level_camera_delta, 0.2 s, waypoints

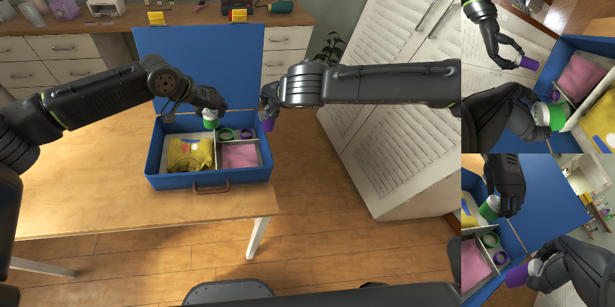R 110 347 424, 14 96 23, -34 -18 92, 31, tips 13 18 104, 18 61 105, 4 63 105, -11 57 102, -23 59 91. L -62 382 449, -5 91 41, -99 -1 -11, 43, tips 12 -14 104, 18 -69 105, 3 -69 105, -10 -64 102, -23 -65 92. Base. Camera 542, 0 79 62, 100 0 0

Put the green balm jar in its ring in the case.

R500500500500500500485t501519495i499488497m500493498r500500500l500500500 L515508512501501500485t500479495i500512498m500508499r500502499l500500500 B500500500
